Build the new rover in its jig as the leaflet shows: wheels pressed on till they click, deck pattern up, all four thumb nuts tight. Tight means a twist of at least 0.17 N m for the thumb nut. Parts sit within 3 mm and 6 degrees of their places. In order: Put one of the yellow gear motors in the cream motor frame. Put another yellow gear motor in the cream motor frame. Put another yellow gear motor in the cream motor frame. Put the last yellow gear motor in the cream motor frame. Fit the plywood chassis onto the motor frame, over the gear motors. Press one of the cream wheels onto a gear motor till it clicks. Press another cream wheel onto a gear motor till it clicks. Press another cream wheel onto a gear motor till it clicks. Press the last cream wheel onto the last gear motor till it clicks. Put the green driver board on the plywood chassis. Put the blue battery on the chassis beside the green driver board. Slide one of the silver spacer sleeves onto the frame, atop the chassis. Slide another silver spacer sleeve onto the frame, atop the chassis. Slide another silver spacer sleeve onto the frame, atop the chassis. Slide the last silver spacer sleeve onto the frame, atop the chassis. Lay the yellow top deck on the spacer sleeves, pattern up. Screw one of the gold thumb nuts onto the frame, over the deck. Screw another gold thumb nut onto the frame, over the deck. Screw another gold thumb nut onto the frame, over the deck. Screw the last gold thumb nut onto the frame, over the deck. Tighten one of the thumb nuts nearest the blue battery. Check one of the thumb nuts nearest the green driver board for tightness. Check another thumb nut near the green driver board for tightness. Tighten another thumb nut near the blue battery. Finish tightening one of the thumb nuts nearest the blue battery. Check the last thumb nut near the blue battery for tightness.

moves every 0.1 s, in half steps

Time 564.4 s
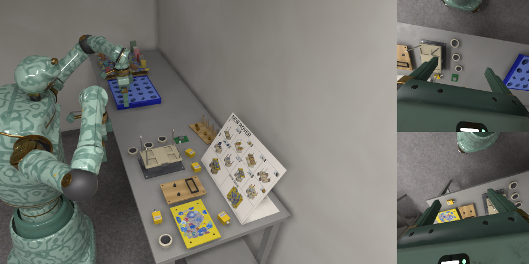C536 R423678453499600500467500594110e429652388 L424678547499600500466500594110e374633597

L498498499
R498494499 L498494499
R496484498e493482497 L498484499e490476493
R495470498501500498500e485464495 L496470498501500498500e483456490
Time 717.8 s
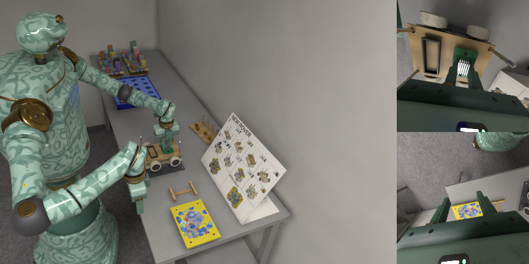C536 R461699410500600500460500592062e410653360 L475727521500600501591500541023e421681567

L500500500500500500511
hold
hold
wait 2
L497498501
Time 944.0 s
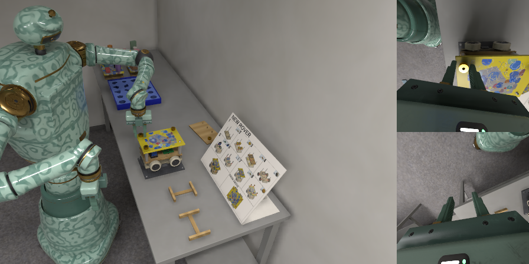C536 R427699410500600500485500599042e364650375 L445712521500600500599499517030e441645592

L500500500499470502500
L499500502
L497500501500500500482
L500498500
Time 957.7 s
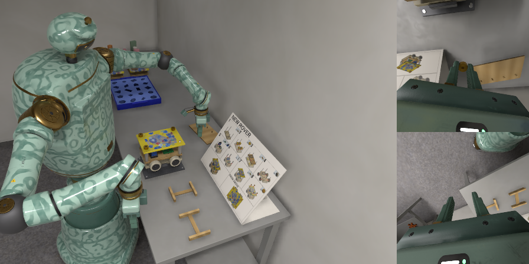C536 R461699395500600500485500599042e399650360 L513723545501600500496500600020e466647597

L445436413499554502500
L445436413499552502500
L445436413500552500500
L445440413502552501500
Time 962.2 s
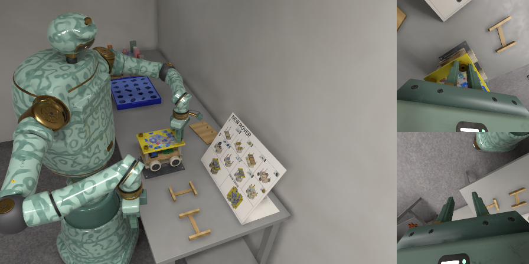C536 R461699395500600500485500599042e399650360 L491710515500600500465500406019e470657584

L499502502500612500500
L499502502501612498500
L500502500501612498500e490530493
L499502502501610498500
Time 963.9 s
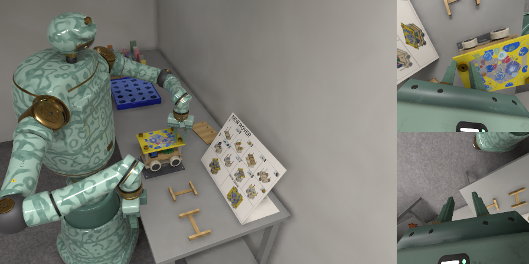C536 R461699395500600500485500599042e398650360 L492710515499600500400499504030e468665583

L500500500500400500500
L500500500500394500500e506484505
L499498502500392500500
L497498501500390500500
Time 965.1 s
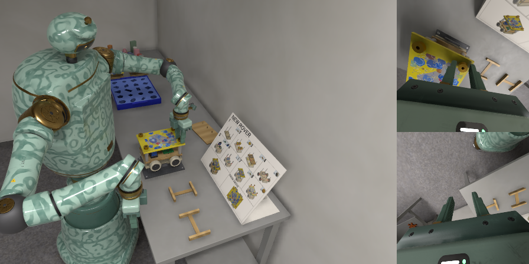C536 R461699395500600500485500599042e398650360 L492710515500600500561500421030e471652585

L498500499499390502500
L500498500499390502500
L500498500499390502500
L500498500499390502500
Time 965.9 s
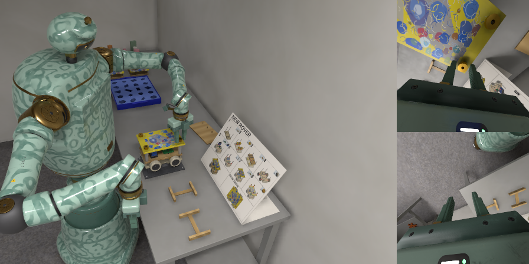C536 R461699395500600500485500599042e398650360 L492710515500600500569500572030e473642584

L497498501499390502500
L500500500499390502500
L500500500499390502500
L500498500500396500500e502486496
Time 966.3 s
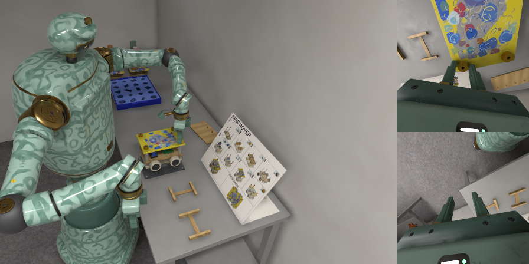C536 R461699395500600500485500599042e398650360 L492710515500600500495500600030e474637583

L497498501500404500500
L497500501500430500500
L500500500500466500500
L500498500500490500500
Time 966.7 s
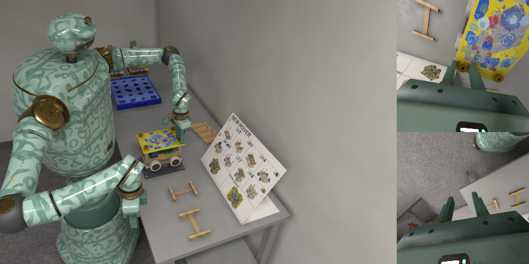C536 R461699395500600500485500599042e398650360 L492710515500600500447500585030e474635582

hold
L499498502500500500482
hold
L500500500
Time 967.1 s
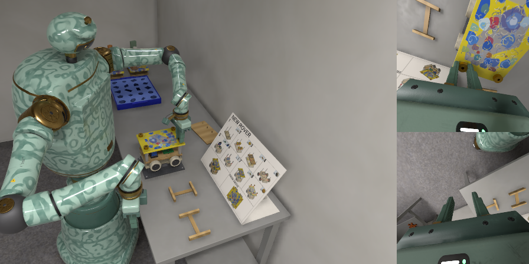C536 R461699395500600500485500599042e398650360 L492710515500600500446500584020e474635583

hold
L500500500500520500500
L500500500500554500490
L500500500498584499500
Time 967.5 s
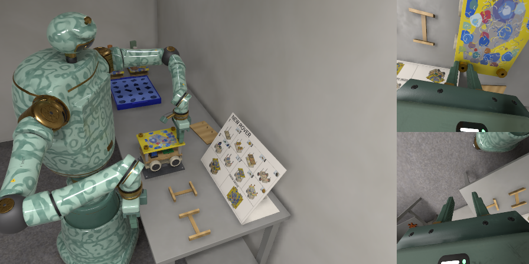C536 R461699395500600500485500599042e398650360 L492710515500600500470500595019e474636583

L500500500498600499500
L500500500501606498500
L500500500501608498500
L500500500498610499500
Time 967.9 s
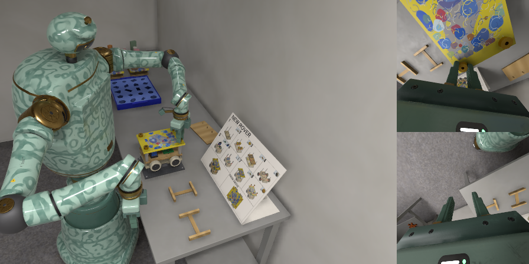C536 R461699395500600500485500599042e398650360 L492710515500600500537500593019e474640584

L500500500498610499500
L500500500499610497500
L500500500499610497500
L500500500501610498500
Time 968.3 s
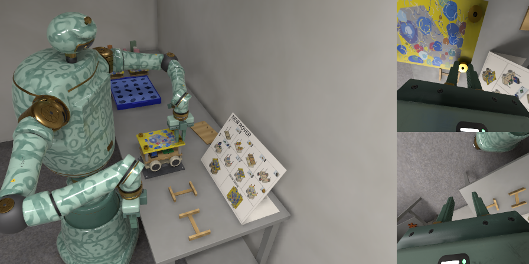C536 R461699395500600500485500599042e398650360 L492710515500600500596500527019e473645585

L500500500501610498500
L500500500499608497500
L500500500499608497500
L500500500499610497500e495528502
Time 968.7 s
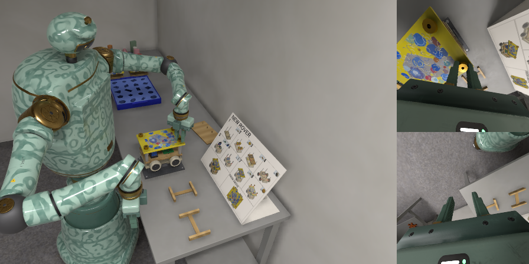C536 R461699395500600500485500599042e398650360 L492710515499600500586500450019e472649585

L500500500501610498500
L500500500499610497500
L500500500499610497500
L500500500499610497500
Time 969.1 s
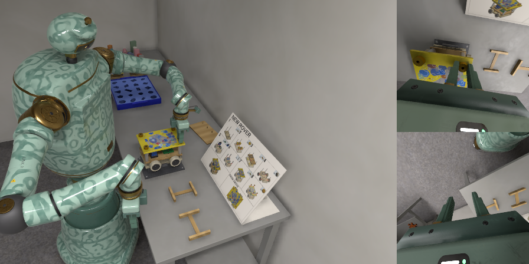C536 R461699395500600500485500599042e399650360 L492710515499600500523500403019e471654585

L500500500498608499500
L500500500498610499500
L499500502498610499500
L499500502498610499500e490528498
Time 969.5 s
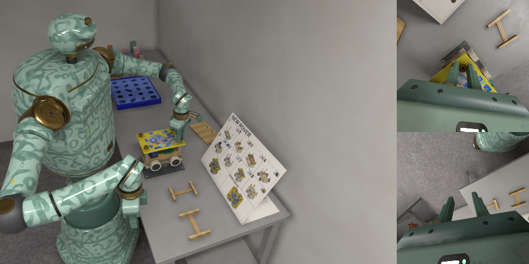C536 R461699395500600500485500599042e398650360 L492710515499600500446500416019e470658584

L500500500498610499500
L498500499498610499500
L500500500499608497500
L500500500499604497500
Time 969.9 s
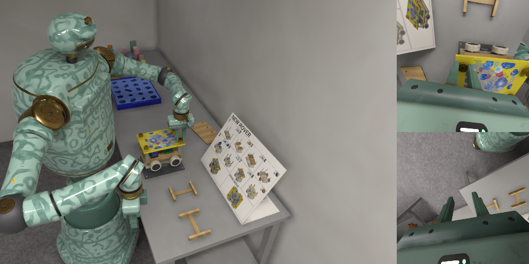C536 R461699395500600500485500599042e399650360 L492710515499600500402500481019e469663583

L500500500500596500500
L500500500500572500500
L500500500500534500500
hold
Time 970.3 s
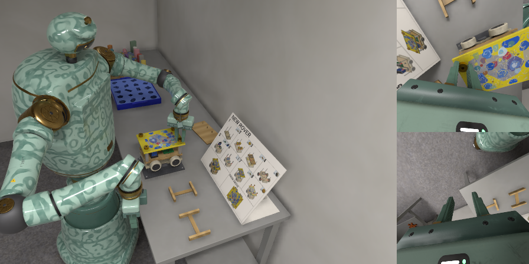C536 R461699395500600500485500599042e398650360 L492710515499600500402499522019e468665583

hold
L500500500500500500511
hold
hold
hold
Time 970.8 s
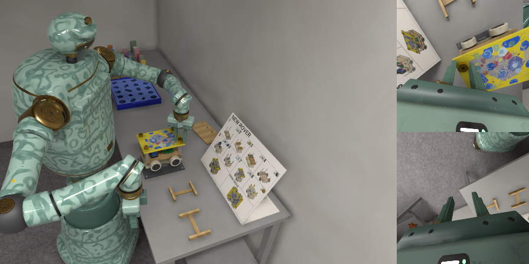C536 R461699395500600500485500599042e398650360 L492710515499600500402499522030e468665582

L497500501500494500500
L497500501500464500500
L500498500500430500500e503492503
L500498500500408500500
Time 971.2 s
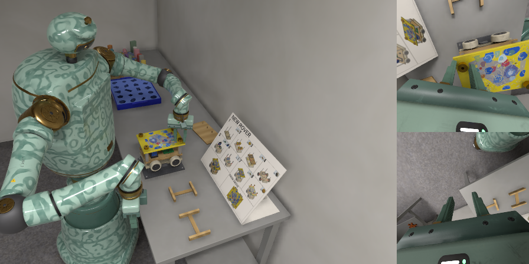C536 R461699395500600500485500599042e398650360 L492710515499600500400499496030e468664583

L498500499500398500500
L499500502500390500500
L499498502500390500500
L500498500500392500500
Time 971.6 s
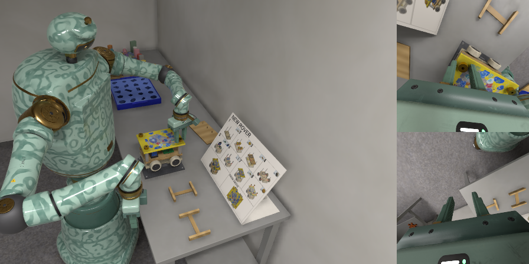C536 R461699395500600500485500599042e398650360 L492711515500600500432500427030e470660584

L498498499499390502500
L498500499499390502500
L500498500500392500500e504486502
L499498502500392500500
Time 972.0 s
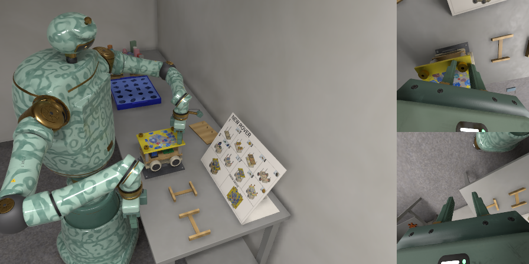C536 R461699395500600500485500599042e398650360 L492710515500600500506500400030e471655585

L498498499500390500500
L500500500499390502500
L500500500499392502500
L499498502500390500500
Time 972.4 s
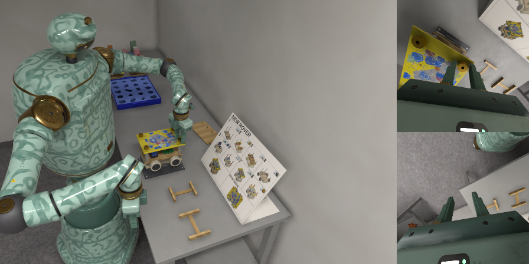C536 R461699395500600500485500599042e398650360 L492711515500600500576500435030e472651585

L497498501500390500500
L500498500499392502500
L500500500499390502500
L500500500499390502500
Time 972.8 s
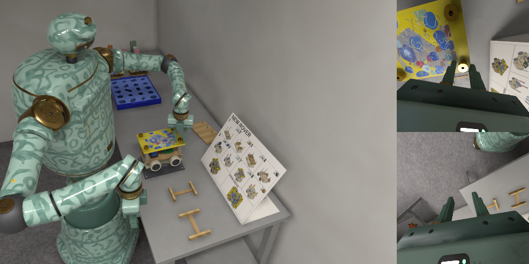C536 R461699395500600500485500599042e398650360 L492711515500600500599500511030e473646585

L498498499499390502500
L498498499499392502500
L499500502502392501500
L499500502502392501500
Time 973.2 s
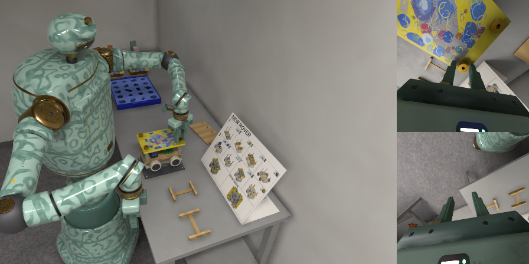C536 R461699395500600500485500599042e398650360 L492711515500600500561500579030e474641584

L498498499499392502500e502488495
L498498499497392501500
L500500500500392500500
L500498500500398500500
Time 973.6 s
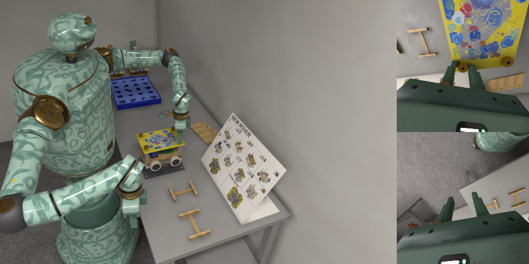C536 R461699395500600500485500599042e398650360 L492711515500600500485500599030e474638583

L498498499499414502500
L497498501500448500500
L499500502500480500500
hold
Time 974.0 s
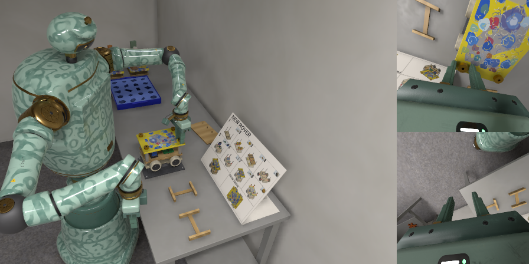C536 R461699395500600500485500599042e398650360 L492710515500600500446500584030e474635583

L500500500500502500482
hold
L500498500500500500500
hold
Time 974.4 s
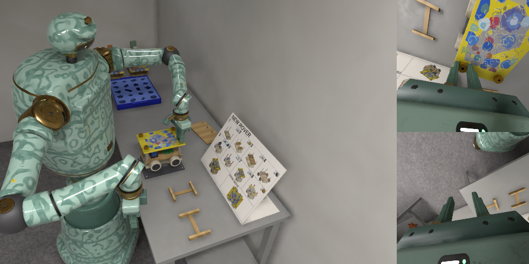C536 R461699395500600500485500599042e398650360 L492711515500600500447500585020e474635583

L499498502500506500500
L499498502500536500500
L500498500500570500490
L500498500500592500500
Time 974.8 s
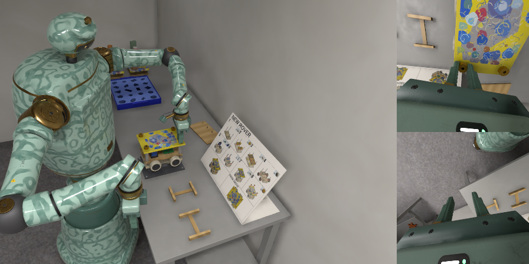C536 R461699395500600500485500599042e398650360 L492711515500600500479500598019e474637583

L500498500500604500500
L500498500499608497500
L500498500499610497500
L500498500501610498500
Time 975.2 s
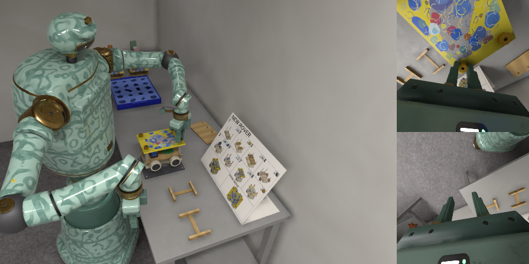C536 R461699395500600500485500599042e398650360 L492711515500600500556500583019e474641584

L500498500500608500500
L500498500501608498500
L498498499499610497500
L498498499499608497500
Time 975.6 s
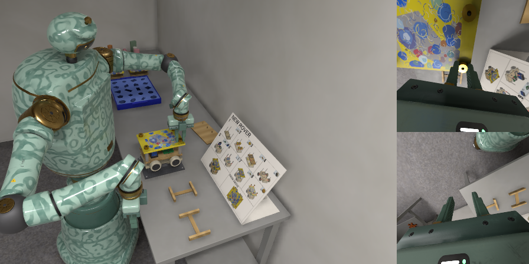C536 R461699395500600500485500599042e398650360 L492711515500600500598500518019e473645585

L498498499501610498500
L498500499501610498500
L498500499501610498500
L497498501500610500500
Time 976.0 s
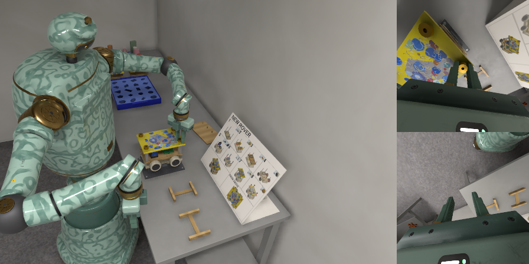C536 R461699395500600500485500599042e398650360 L492711515500600500586500450019e472649585

L497498501498610499500e493528501
L497500501498610499500
L497500501499610497500
L497500501499610497500
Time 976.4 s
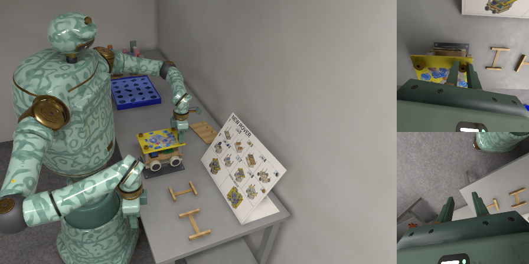C536 R461699395500600500485500599042e398650360 L492711515500600500513500401019e471655585

L497500501500610500500
L497500501500610500500
L497500501500610500500
L497500501500610500500
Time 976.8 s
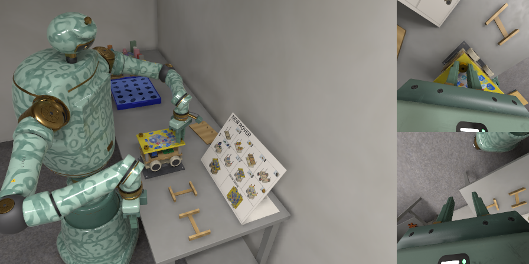C536 R461699395500600500485500599042e398650360 L492711515499600500437500422019e470659584

L497500501500610500500
L497500501498608499500e491528496
L499500502498608499500
L499500502501602498500
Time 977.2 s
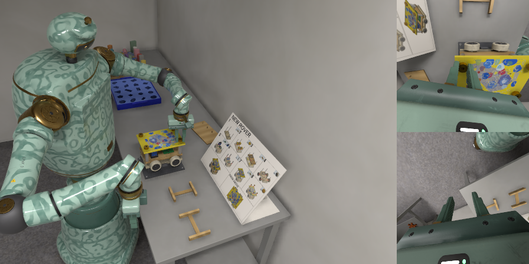C536 R461699395500600500485500599042e398650360 L492711515499600500400499490019e468664583

L499500502501586498500
L499500502500552500500
L499500502500520500500
hold
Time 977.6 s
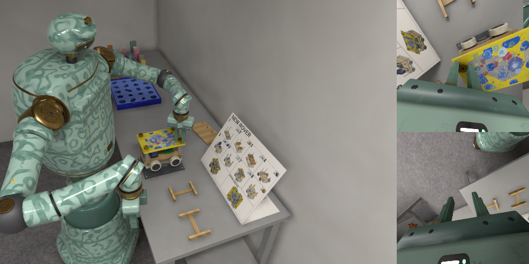C536 R461699395500600500485500599042e398650360 L492711515499600500403499522019e468666582

hold
L499500502500500500511
hold
hold
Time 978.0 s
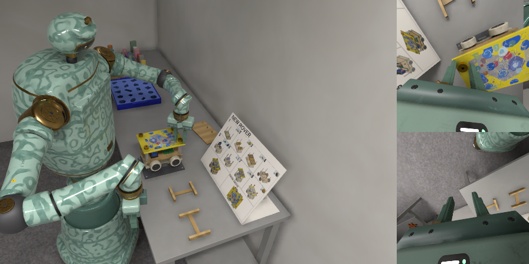C536 R461699395500600500485500599042e399650360 L492711516499600500403499523030e467666583

hold
L498498499500480500500
L500498500500446500500
L500498500500416500500
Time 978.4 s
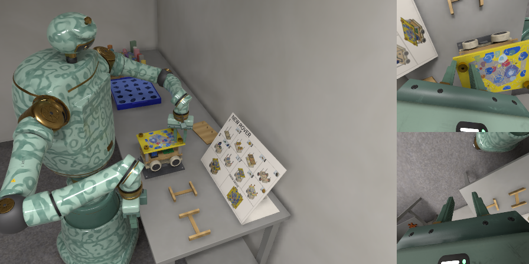C536 R461699395500600500485500599042e398650360 L492711515499600500400499497030e468665583

L500498500500400500500e505486504
L498500499500392500500
L497500501500390500500
L499498502500392500500
